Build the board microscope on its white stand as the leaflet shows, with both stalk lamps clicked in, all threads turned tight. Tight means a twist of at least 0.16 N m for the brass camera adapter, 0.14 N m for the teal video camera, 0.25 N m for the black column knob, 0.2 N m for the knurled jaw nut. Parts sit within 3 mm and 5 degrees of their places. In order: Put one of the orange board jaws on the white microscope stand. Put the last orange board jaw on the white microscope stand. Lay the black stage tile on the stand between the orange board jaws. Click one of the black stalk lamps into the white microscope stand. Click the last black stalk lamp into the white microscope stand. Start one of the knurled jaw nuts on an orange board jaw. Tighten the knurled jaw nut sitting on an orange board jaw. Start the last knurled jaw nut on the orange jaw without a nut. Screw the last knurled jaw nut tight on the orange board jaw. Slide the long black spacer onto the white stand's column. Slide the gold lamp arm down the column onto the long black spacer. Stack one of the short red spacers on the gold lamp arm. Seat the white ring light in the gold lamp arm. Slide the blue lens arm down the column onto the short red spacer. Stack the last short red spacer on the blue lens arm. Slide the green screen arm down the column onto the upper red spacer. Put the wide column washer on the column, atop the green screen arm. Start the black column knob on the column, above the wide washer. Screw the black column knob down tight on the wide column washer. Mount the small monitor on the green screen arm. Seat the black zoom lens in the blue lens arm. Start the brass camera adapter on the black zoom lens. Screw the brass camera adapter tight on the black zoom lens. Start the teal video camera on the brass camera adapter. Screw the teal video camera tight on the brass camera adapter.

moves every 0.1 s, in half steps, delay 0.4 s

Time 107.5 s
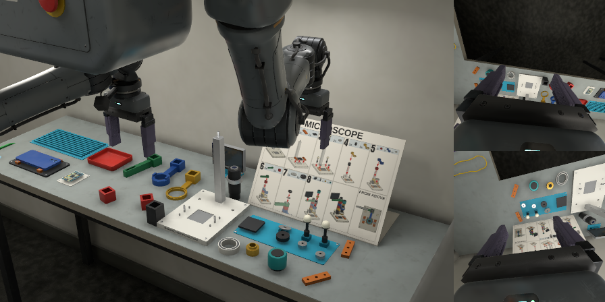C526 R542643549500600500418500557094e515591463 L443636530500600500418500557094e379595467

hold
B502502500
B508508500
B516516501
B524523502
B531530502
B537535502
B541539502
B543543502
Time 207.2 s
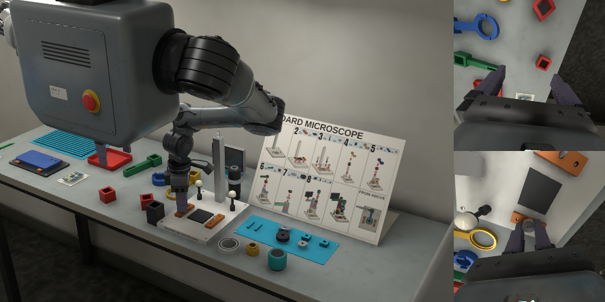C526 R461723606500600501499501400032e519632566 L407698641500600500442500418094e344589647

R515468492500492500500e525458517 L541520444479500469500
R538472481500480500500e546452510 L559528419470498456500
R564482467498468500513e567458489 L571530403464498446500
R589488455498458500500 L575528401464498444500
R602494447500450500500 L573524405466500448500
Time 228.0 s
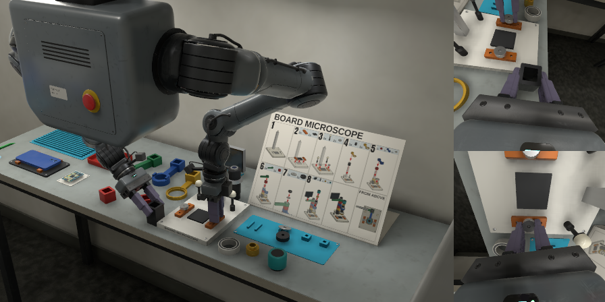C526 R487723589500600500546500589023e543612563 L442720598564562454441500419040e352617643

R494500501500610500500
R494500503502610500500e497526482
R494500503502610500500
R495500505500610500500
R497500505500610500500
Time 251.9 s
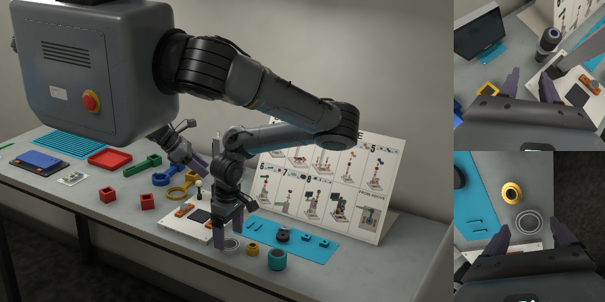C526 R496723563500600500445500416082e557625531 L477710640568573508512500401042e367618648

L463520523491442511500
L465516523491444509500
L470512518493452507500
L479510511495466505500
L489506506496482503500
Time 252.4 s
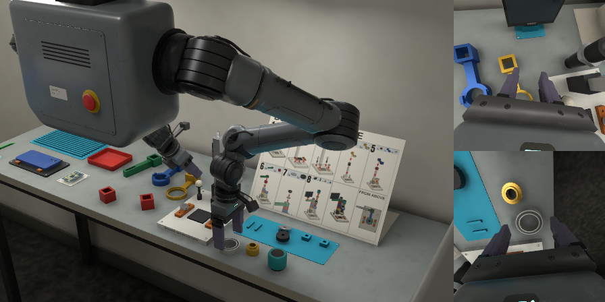C526 R496723563500600500445500416082e557625531 L467716648542582540569500427042e368626643

hold
L500500502500498500500
hold
hold
hold
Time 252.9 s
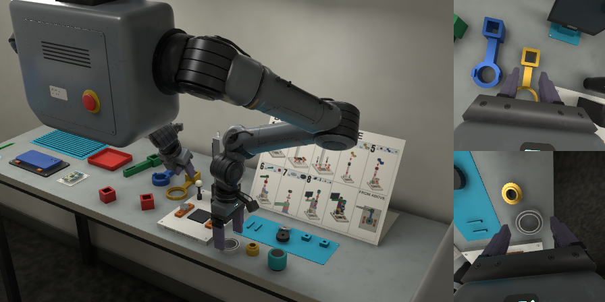C526 R496723563500600500445500416082e557625531 L461718651524585546588500453042e369632640

L500512500
L500526500
L502536500
L500540500
L500532500
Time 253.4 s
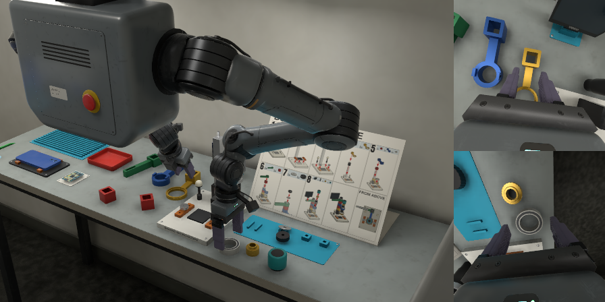C526 R496723563500600500445500416082e557625531 L461719652524585546589500454042e370633640

L500518500
L500508500
hold
hold
L500500500500500500468
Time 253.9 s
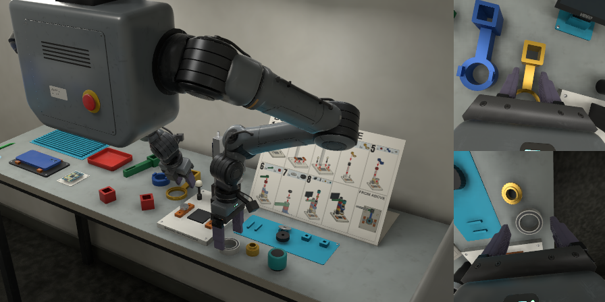C526 R496723563500600500445500416082e557625531 L461728652524585546589500454042e373634639

hold
hold
hold
hold
hold
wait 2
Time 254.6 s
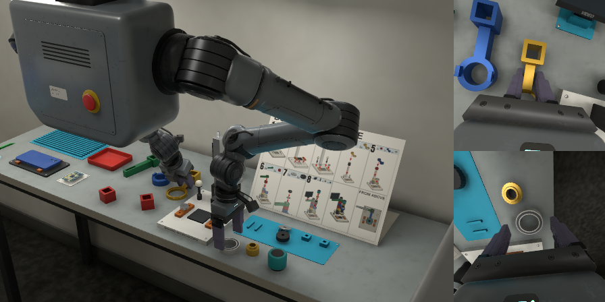C526 R496723563500600500445500416082e557625531 L461728652524585546589500454020e373634639

L500484500
L502466498
L506440487500502500500
L514420472
L521410463500502500500
L524408458500504500500
L520426467
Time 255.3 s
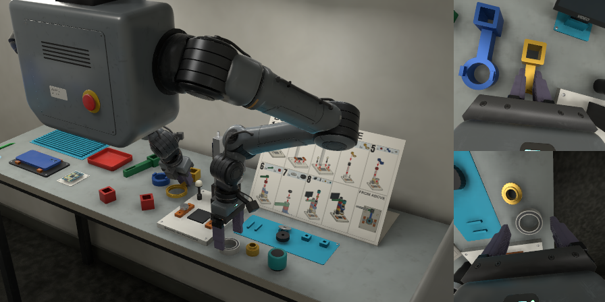C526 R496723563500600500445500416082e557625531 L461725651524585546589500454019e372634639

L513454480
L510468486
L508472487
L514470484500502500500e532558437
L518468485502502498500e524584382
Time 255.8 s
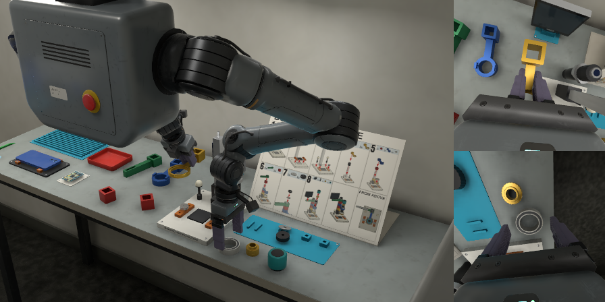C526 R496723563500600500445500416082e557625531 L466702642526585545587500451019e372640634

L508472487500500500500e524586355
L502472484e535562360
L513448476502500502500e553544359
L520428469e558530369
L522416458502502500500e551512404
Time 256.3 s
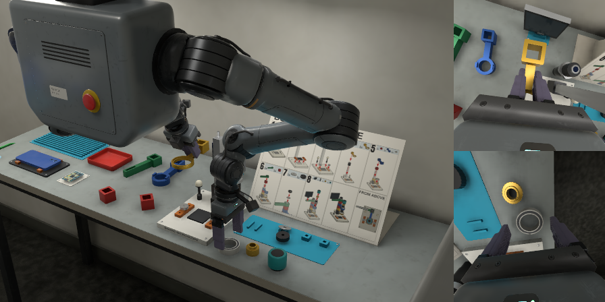C526 R496723563500600500445500416082e557625531 L470693639527585545587499450019e379655615

L526402454e558500427
L531398451500504500500e565494448
L538412442500506500500e548492483
L538438440502506500500e517496524
L532474443500506500500e493500548
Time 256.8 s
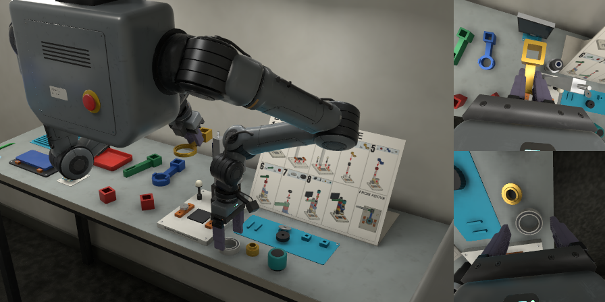C526 R496723563500600500445500416082e557625531 L474675629526585545586500449019e396666575

L524508454500506500500e475502554
L513538476e462502546
L503548494e462502532
L500538500e472502518
L500522502e485500510
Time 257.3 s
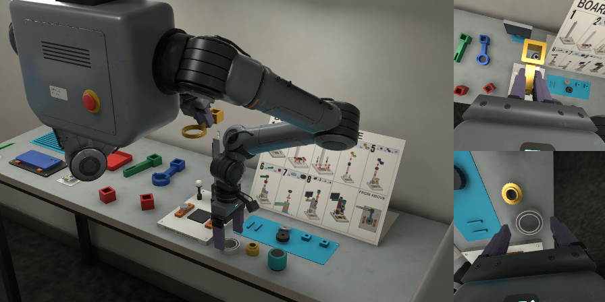C526 R496723563500600500445500416082e557625531 L482658615528585544584501446019e402665578

Le494500503
hold
hold
hold
L500502498
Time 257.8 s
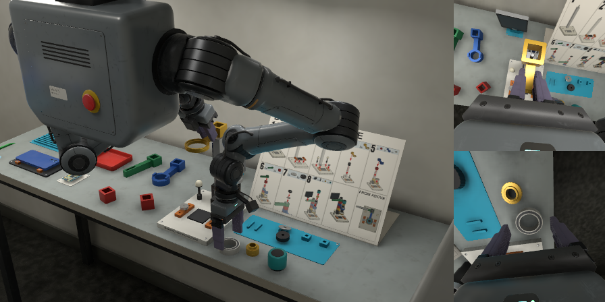C526 R496723563500600500445500416082e557625531 L484667612529585544583500444019e394666586

L500504498498502500500
L498506500
L498508500
L500510500
L500510500
L500510500
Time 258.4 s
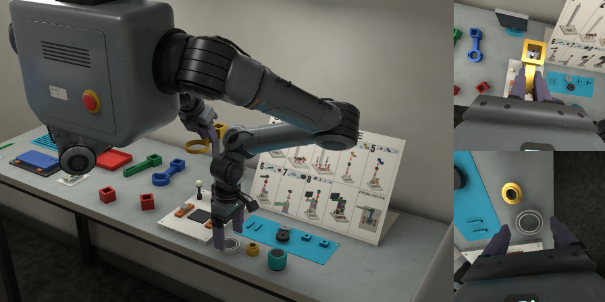C526 R496723563500600500445500416082e557625531 L484668612529586543583500444019e394666585

L500510500
hold
hold
hold
L500514500
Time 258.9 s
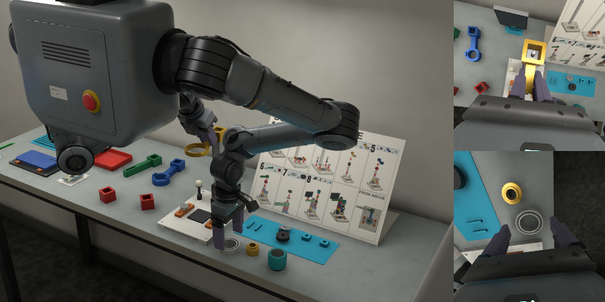C526 R496723563500600500445500416082e557625531 L484671612529586543583500444019e392666587

L500532500
L500550500
L502564500
L500570500
L500570500
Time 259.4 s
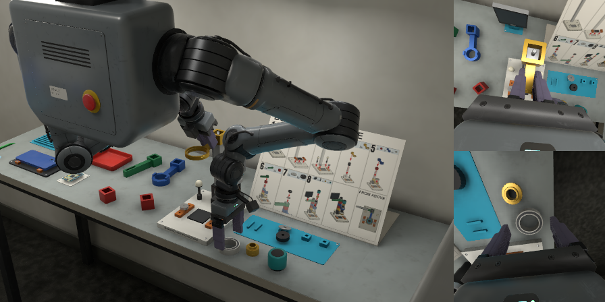C526 R496723563500600500445500416082e557625531 L484674612529586543583500444019e391665588

L500570498
L502570500
L502570500
L500566498
L500546500
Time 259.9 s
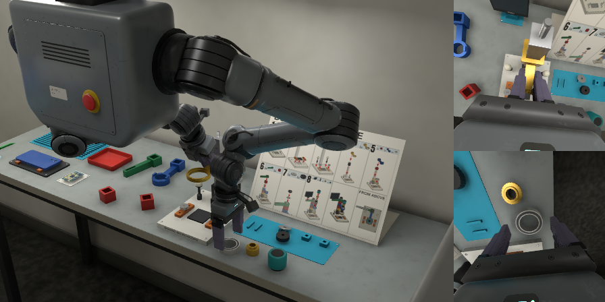C526 R496723563500600500445500416082e557625531 L484694612529586543583500444019e385659608

L500524500
L500508500
hold
hold
hold
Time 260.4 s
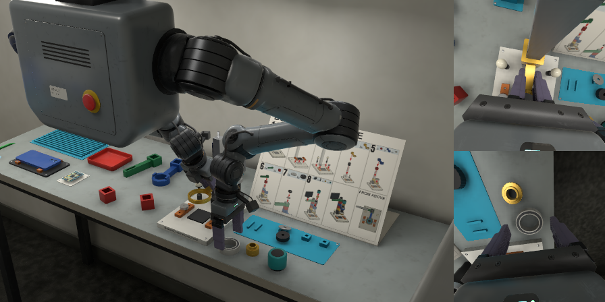C526 R496723563500600500445500416082e557625531 L484709612529586543583500444019e389651623

L500500500500500500510
hold
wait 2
L500490500
L500474500
L494462501502502500500
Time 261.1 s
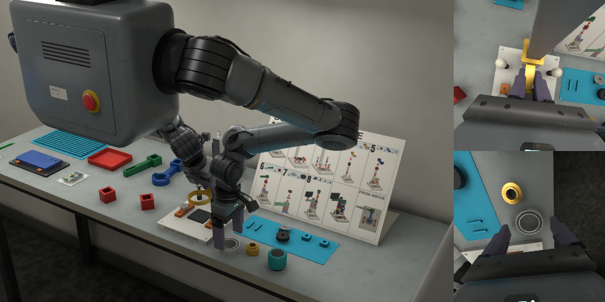C526 R496723563500600500445500416082e557625531 L484709612529586542583500444025e389650623

L484458502504506497500
L475468508505510495500
L465488511507514495500
L459502512507516495500
L459506512507516495533e497396607
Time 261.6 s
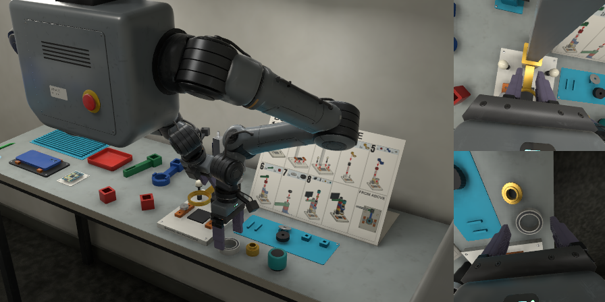C526 R496723563500600500445500416082e557625531 L483704612529586543582500443029e387653620

L461508510505516495500e512386597
L462508505503516495500e527386579
L462510503503516495500e541386563
L460510506503516495500e557390546
L459510510504514497500e565406529
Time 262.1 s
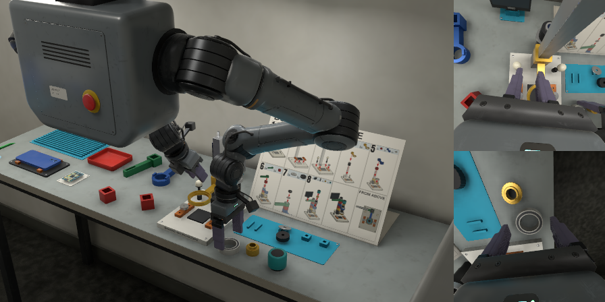C526 R496723563500600500445500416082e557625531 L474701614540581544574500433029e382636638

L466510503502514498500e518466510
L475510495499512496500e432536493
L471508506501508496500e392566481
L470508514506506497500e427540484
L477508511506508497500e469514492
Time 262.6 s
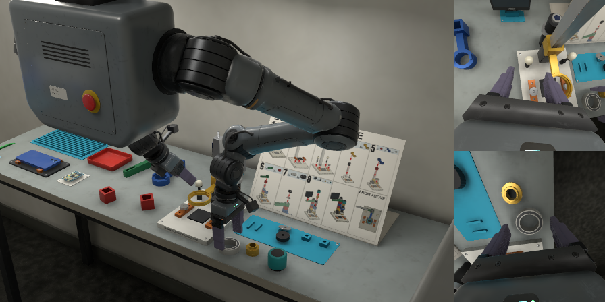C526 R496722563500600500445500416082e557625531 L463703617550577540562500422062e395606654

L483508506503510495500e481504497
L480508503501508496500e477502497
L476508501501508496500e475504495
L478510503503508495500e469506494
L468514504503514495500e446506487
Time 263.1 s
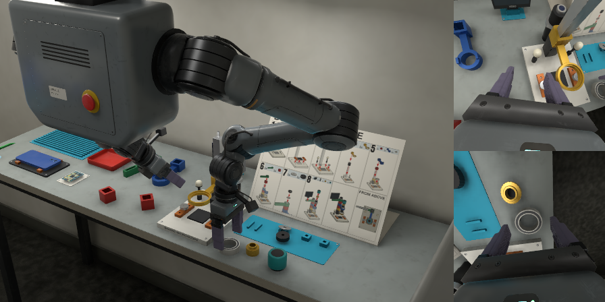C526 R496722563500600500445500416082e557625531 L456705618555575537556500417062e379614651

L443526508505526489500e406500477
L422532509506532485500e386496466
L424526507506530485500e400492464
L446520504504524487500e429492470
L472516502503514492500e461500479
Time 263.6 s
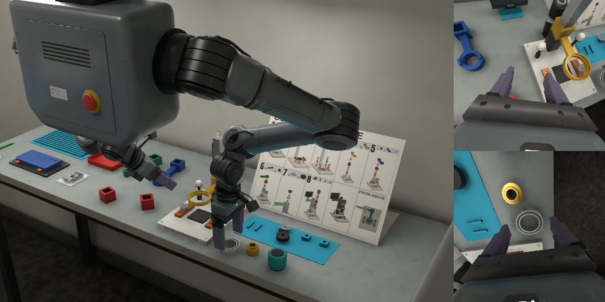C526 R496722563500600500445500416082e557625531 L448708619564571531544500410062e364615648

L490512501e486506490
L498506500e495504497
hold
L500500500
hold
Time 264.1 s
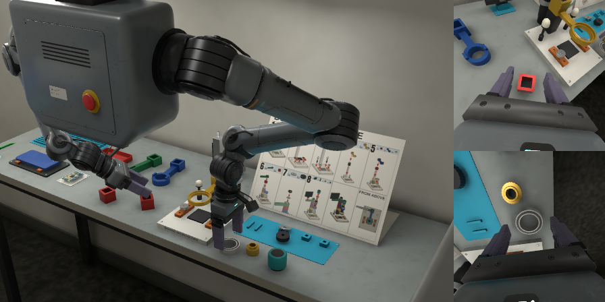C526 R496723563500600500445500416082e557625531 L434714621576562520525500403062e347614642

L500506500
L500518500e499514492
L502532500e496524484
L500544500e499532482
L500544500e504532483
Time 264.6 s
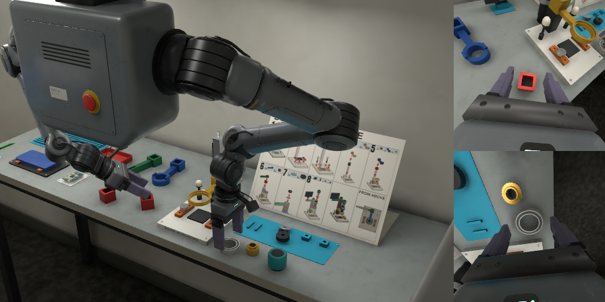C526 R496723563500600500445500416082e557625531 L433715621576562520525500403062e347615641

L500532500e502524486
L500518500e499514490
L498508500
hold
hold
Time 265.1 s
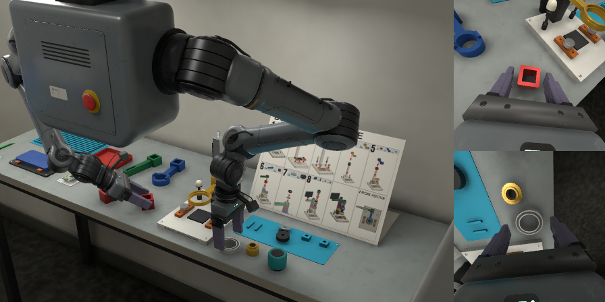C526 R496723563500600500445500416082e557625531 L434725621576562519525500403062e347622638

L502500502500500500467
hold
L500500500
hold
hold
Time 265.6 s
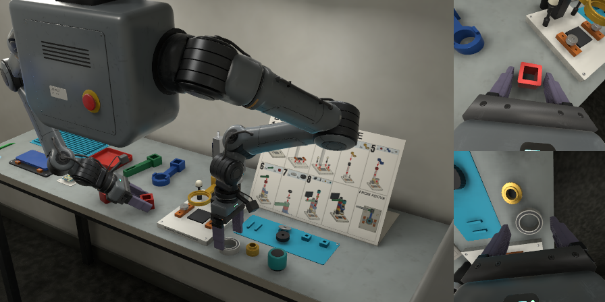C526 R496723563500600500445500416082e557625531 L433727621576562520525500403062e347623636

hold
hold
hold
hold
hold
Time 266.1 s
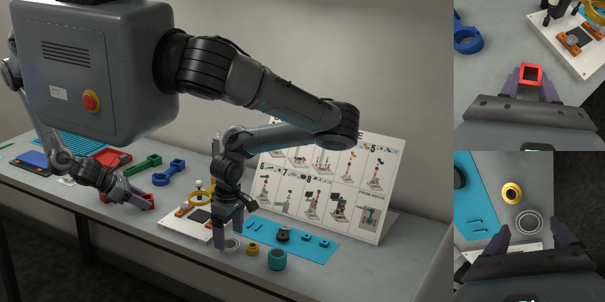C526 R496723563500600500445500416082e557625531 L433727621576562520525500403040e347624636

R500508500 L500486500e485492496
R500518500 L504470499500502500500e471482492
R500524500 L514454500500506500500e465474493
R500524500 L531442502500514500500e472464502
R500518500 L551428505500522498500e486454516
R502512502500500500467 L566416507500528498500
R502506502 L569410504500530500500
L569408502500530500500
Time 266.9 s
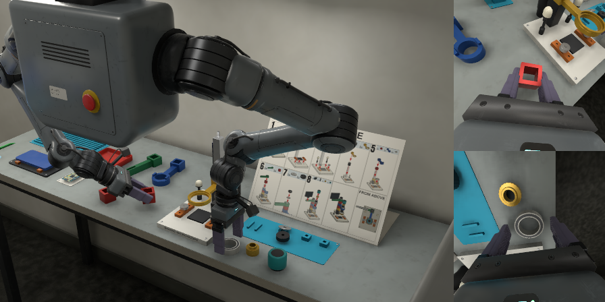C526 R496727563500600500445500416082e556627530 L437717621577562516520500402040e340618636

L569408502498532500500
L569408504498532500500
L569408504500532500500e539458535
R500500500 L569410502500532500500e552458537
L569410502500532500500
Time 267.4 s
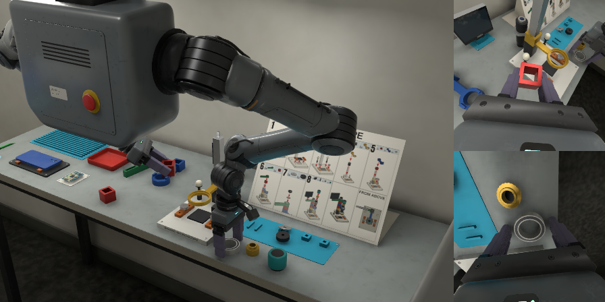C526 R496729563500600500445500416065e555627530 L456693622578562493491500400040e342605642

L567412505500530500500
L569422500500528500500
L568438496500528500500
L565464491500524500500
L557488488500518500500
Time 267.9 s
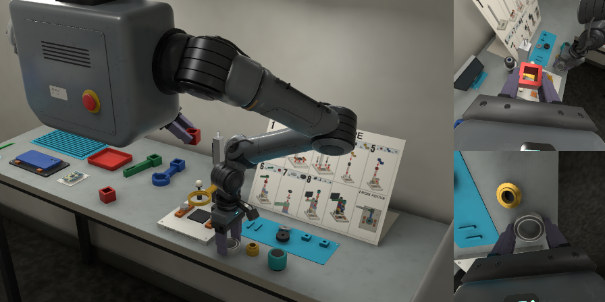C526 R496729563500600500445500416059e555627530 L475668623573562470462500408040e355594652

L535518491500510498500
L512542496e527516502
L500542498500500500500
L498526500
hold
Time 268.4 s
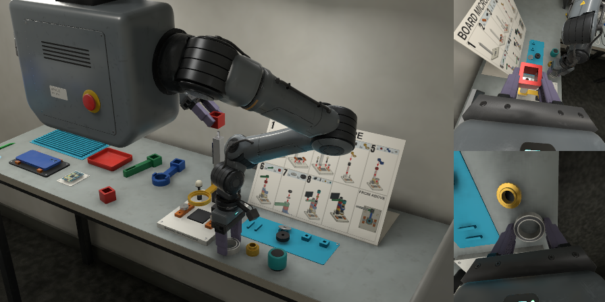C526 R496729563500600500445500416059e555627530 L490659620565562457445500417040e372590657

L500502502
hold
hold
hold
L500502498
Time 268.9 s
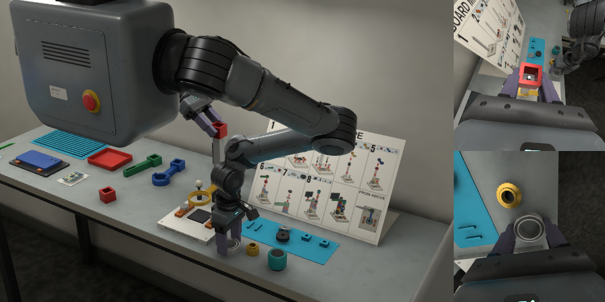C526 R496729563500600500445500416059e555627530 L490667620565562456444500417040e375593657

L500506498
L500508500
L500508500
L500508500
L500508500
L500508500
L500510500
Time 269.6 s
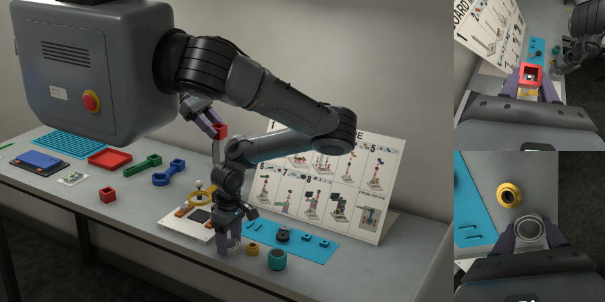C526 R496729563500600500445500416059e555627530 L490668620565562456444500417040e376594657

hold
hold
hold
L500514500
L500534500
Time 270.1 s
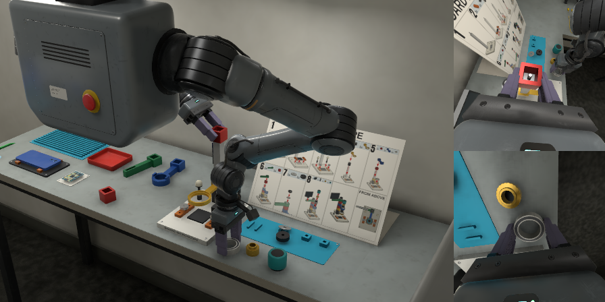C526 R496729563500600500445500416059e555627530 L490671620565562456444500417040e376595657

L500552500
L500566500
L500570500
L500570500
L500572500
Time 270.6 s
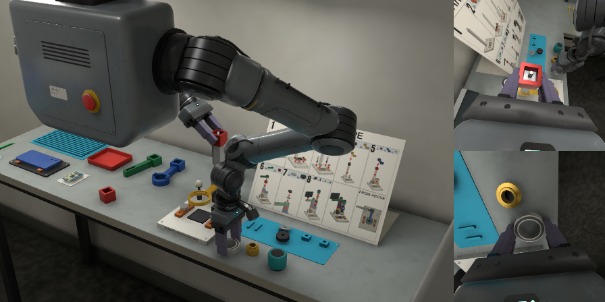C526 R496729563500600500445500416059e555627530 L490674620565562456444500417040e377597656

L500568500
L500546500
L500524500
L500510502
hold
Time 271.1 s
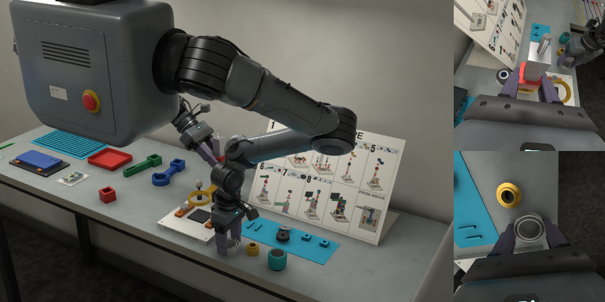C526 R496729563500600500445500416059e555627530 L490696620565562456444500417040e383610653

hold
L500500500500500500500
hold
hold
hold
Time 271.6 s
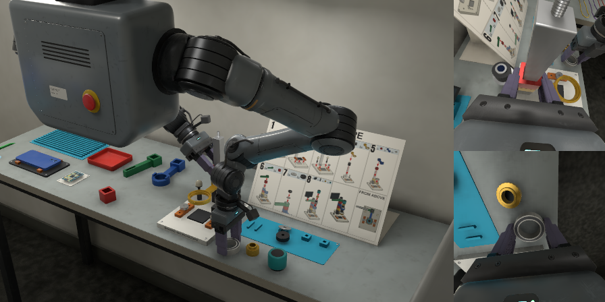C526 R496729563500600500445500416059e555627530 L490700620565562456444500417040e384611653

hold
hold
hold
hold
L500500500500500500510
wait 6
R500492500 L493494505
R500478500 L482484513
R493466509 L467472523
R487460522 L454462531500500502500
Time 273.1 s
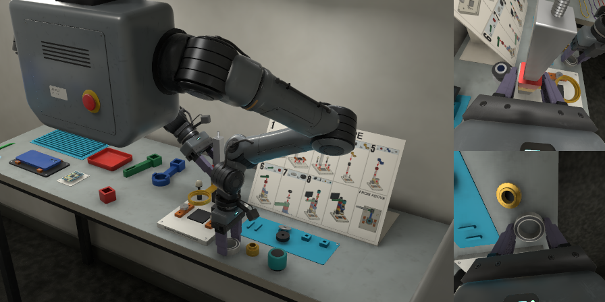C526 R496729563500600500445500416059e555627530 L490700620565562456444500417050e384611653

R477450540 L453474541503488510500
R469442553e482470575 L460500548509470519493
R466436559e478440602 L465520551512458525500
R465432564e473420609 L466528557512450529500
R464442562e469420595 L464532560508446529500
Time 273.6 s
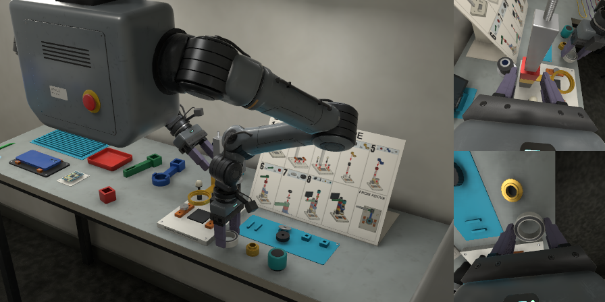C526 R494721566500600500445500416059e555625535 L482694626565563458446500416050e373605654

R467460555e464438574 L462530558506446527500
R465480555e459468556 L457532556502444528500
R460494562 L457532555500444526500
R462502562 L459530554495444525500
R469508551 L459528554493444525500
